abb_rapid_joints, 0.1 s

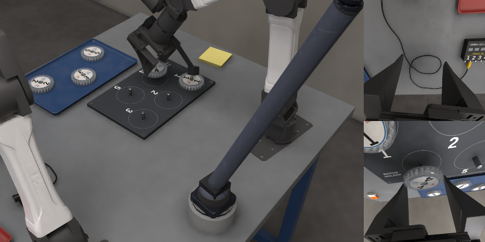R joints 14 7 117 24 90 0, 430 -208 52, 52 13 -85, -24 97 0, 69. L joints 1 26 75 81 89 -4, 398 294 111, -3 -2 -100, 9 100 -2, 75. Camera -387 476 793, 54 -52 -66, -67 -74 4
T_ROB_R: MoveAbsJ [14.0,6.9,116.6,24.5,90.0,0.0], vmax, fine, tool0;
T_ROB_R: g_MoveTo 68.8;
T_ROB_L: MoveAbsJ [0.9,26.5,74.6,80.8,88.7,-4.3], vmax, fine, tool0;
T_ROB_L: g_MoveTo 75.0;

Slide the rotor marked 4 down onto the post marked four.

T_ROB_R: MoveAbsJ [14.0,8.0,116.6,24.5,90.1,0.0], vmax, fine, tool0;
T_ROB_R: g_MoveTo 65.6;
